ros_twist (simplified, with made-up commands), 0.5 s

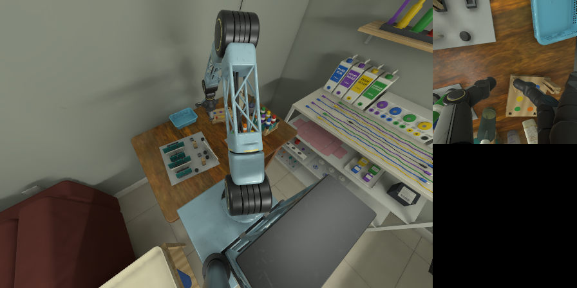R 710 -254 142, 8 0 -100, 95 -30 7, 34, tips 0 -30 176, 30 123 159, 0 28 178, -30 123 159. Camera -1 163 948, 47 -32 -82, -56 -83 0

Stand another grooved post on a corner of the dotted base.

twist: {linear: {x: -0.107, y: 0.197, z: 0.013}, angular: {x: 0.12, y: -0.01, z: 0.18}}
gripper: {position: 0.035}
thumb: {thumb_x: 0.000, thumb_y: 0.000, thumb_z: 0.000}
index: {index_x: 0.000, index_y: 0.000, index_z: 0.000}
middle: {middle_x: 0.000, middle_y: 0.000, middle_z: 0.000}
ring: {ring_x: 0.000, ring_y: 0.000, ring_z: 0.000}
